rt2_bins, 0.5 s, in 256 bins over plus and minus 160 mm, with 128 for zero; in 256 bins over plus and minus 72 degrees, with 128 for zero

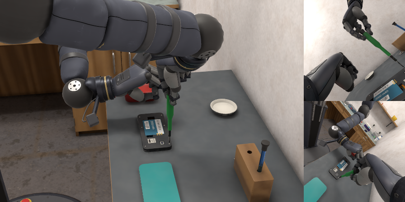R 498 -156 1023, 4 7 -100, -43 90 5, 1, tips 14 38 124, 15 62 125, 7 45 62, -10 43 56, -21 40 52. L 489 -37 961, 83 26 -49, -51 2 -86, 0, tips 21 -44 81, 17 -48 124, 6 -44 74, -10 -40 66, -23 -38 60. Base. Camera 509 -868 1489, -6 83 -56, 100 7 -1

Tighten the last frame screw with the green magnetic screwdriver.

0 130 131 129 129 128 234 255 128 128 128 128 128 128 128 128 128 128 128 128 128 128 128 128 128 128 128 128 128 255 128 128 128 128 128 128 128 128 128 128 128 128 128 128 128 128 128 128
